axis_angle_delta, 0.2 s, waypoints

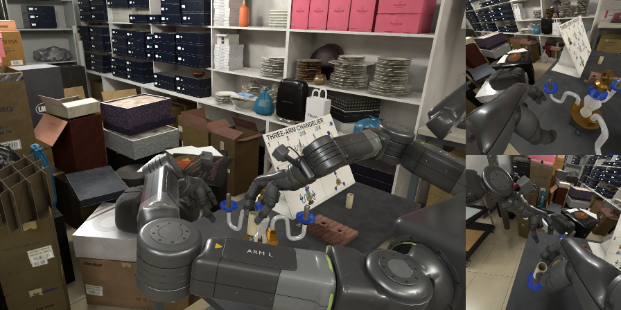R 416 220 226, -1 44 -90, 100 1 -1, 15, tips 14 32 124, 24 62 125, 6 62 125, -10 43 56, -22 42 51. L 571 257 173, -22 -45 -87, -90 44 0, 65, tips 15 -7 125, 24 -87 126, 7 -86 126, -10 -40 66, -22 -39 60. Base. Camera -192 635 666, 81 -47 -36, -50 -87 1

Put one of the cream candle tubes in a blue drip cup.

right position: 0.2 0.5 -0.4; rotation: 0.84 -0.35 -0.42 0.5; gripper: 0.1; thumb: 0.1 1.1 -0.3; index: -0.1 -0.5 -0.2; middle: 0.0 -0.5 -0.2; ring: 0.0 -0.1 0.0; little: 0.1 -0.1 0.1
left position: 0.0 0.0 0.0; gripper: 6.5; thumb: 0.0 0.1 0.0; index: 0.0 0.0 0.0; middle: 0.0 0.0 0.0; ring: 0.0 0.0 0.0; little: 0.0 0.0 0.0
base: 0.0 0.0 0.0
